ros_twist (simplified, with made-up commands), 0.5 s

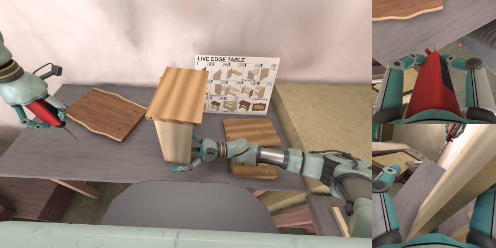R 367 50 1009, -3 100 0, 100 3 0, 135, tips 0 -76 147, 65 38 147, -65 38 147. L 388 428 1160, 0 -1 -100, -1 -100 1, 39, tips 0 25 145, 21 -16 146, -30 -10 145. Base. Head 2 53. Camera 100 5 1525, 60 2 -80, 4 -100 0

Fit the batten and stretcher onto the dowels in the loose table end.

right_twist: {linear: {x: 0.000, y: 0.000, z: 0.000}, angular: {x: 0.00, y: 0.00, z: 0.00}}
right_gripper: {position: 0.084}
right_thumb: {thumb_x: 0.000, thumb_y: 0.122, thumb_z: -0.012}
right_index: {index_x: -0.012, index_y: -0.008, index_z: 0.000}
right_middle: {middle_x: 0.010, middle_y: -0.009, middle_z: -0.002}
left_twist: {linear: {x: 0.000, y: 0.000, z: 0.000}, angular: {x: 0.00, y: 0.00, z: 0.00}}
left_gripper: {position: 0.025}
left_thumb: {thumb_x: 0.000, thumb_y: 0.000, thumb_z: 0.000}
left_index: {index_x: 0.000, index_y: 0.000, index_z: 0.000}
left_middle: {middle_x: 0.000, middle_y: 0.000, middle_z: 0.000}
cmd_vel: {linear: {x: 0.000, y: 0.000}, angular: {z: 0.000}}
head: {pan: 0.00, tilt: 0.00}
